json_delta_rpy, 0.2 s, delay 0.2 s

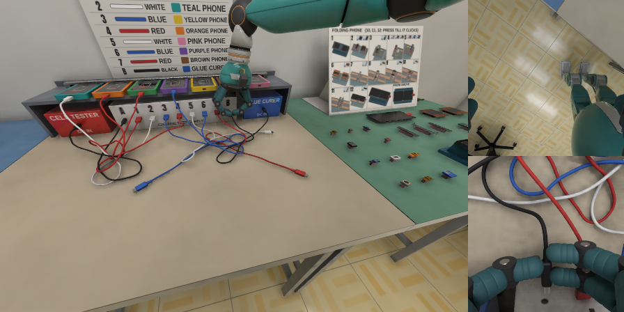R 499 -388 43, 5 15 -99, 49 85 16, 3, tips 0 -11 129, 12 9 130, -12 10 130. L 346 331 490, 0 0 -100, 0 -100 0, 126, tips 0 75 145, 12 -74 147, -12 -74 147. Base. Head -46 39. Camera 168 -61 256, 54 -56 -63, -72 -70 0

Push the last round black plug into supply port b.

{"right": {"position": {"x": 1.9, "y": -1.6, "z": -0.2}, "rotation": {"roll": 0.0, "pitch": 0.0, "yaw": -0.4}, "grip": 0.00}}
